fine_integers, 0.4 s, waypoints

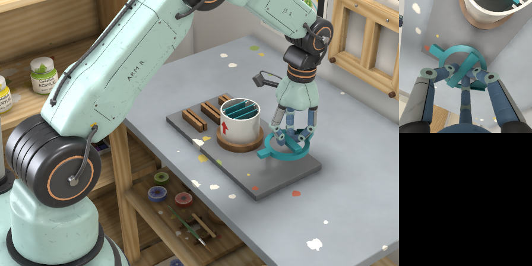R 517 62 910, -12 0 -99, 99 5 -12, 11, tips 0 -22 147, 4 7 146, -8 6 144. Base. Camera -234 -822 1762, 41 70 -59, 85 -52 -2
51658,6249,90965,-21102,-22104,1237,1101,0,-2243,14695,409,689,14575,-837,560,14408,0,0,0

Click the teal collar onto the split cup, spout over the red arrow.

51406,7003,96756,-15393,-26644,1469,0,0,-706,13983,-599,-701,13674,160,-233,13804,-8,-2,0
